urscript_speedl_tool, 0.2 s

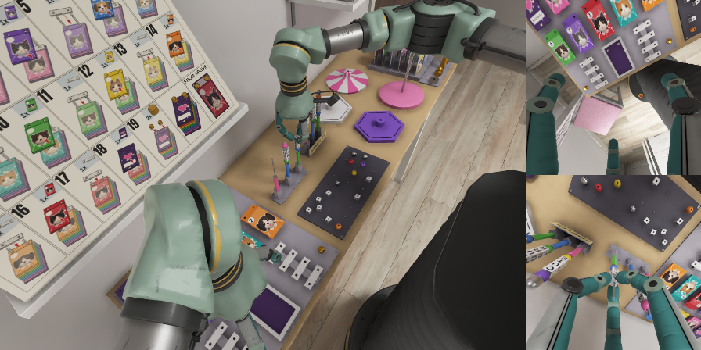R 16 544 546, 0 100 0, -60 0 -80, 10, tips 0 -12 146, 12 6 146, -12 7 147. L -91 443 109, 0 100 0, 60 0 80, 142, tips 0 82 147, 71 -41 147, -71 -41 147. Camera 699, -11 79 61, 99 14 0

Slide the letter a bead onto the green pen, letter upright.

speedl(in_tool([0.000, 0.000, 0.002, 0.00, 0.00, 0.00]), a=5) # right
rq_move(255) # right
set_thumb([0.000, 0.000, 0.000]) # right
set_index([0.000, 0.000, 0.000]) # right
set_middle([0.000, 0.000, 0.000]) # right
speedl(in_tool([0.000, 0.000, 0.000, 0.00, 0.00, 0.00]), a=5) # left
rq_move(0) # left
set_thumb([0.000, 0.000, 0.000]) # left
set_index([0.000, 0.000, 0.000]) # left
set_middle([0.000, 0.000, 0.000]) # left
